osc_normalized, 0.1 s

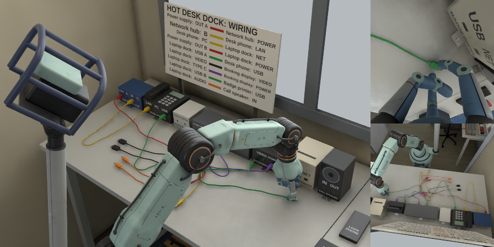R 570 -196 30, 3 -9 -100, 32 -94 9, 31, tips 0 28 102, 18 11 147, -18 10 147. Base. Camera -501 -759 1179, 59 56 -58, 65 -76 -7

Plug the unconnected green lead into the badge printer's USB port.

[-0.005, 0.009, -0.011, -0.001, 0.000, -0.016, 0.56, 0.000, 0.000, 0.000, 0.000, 0.000, 0.000, 0.000, 0.000, 0.000, 0.000, 0.000, 0.000]
